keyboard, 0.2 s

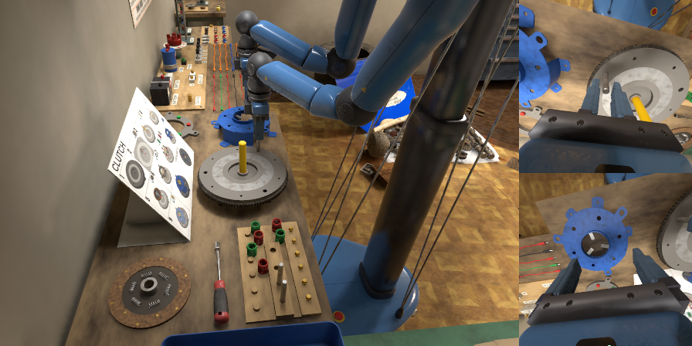R -34 542 1153, 0 100 0, 10 0 -99, 94. L 5 602 956, -1 100 -1, 13 0 -99, 24. Base. Camera 742, 1 63 78, 100 -1 0

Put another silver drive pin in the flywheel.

L> d1 r19 s3
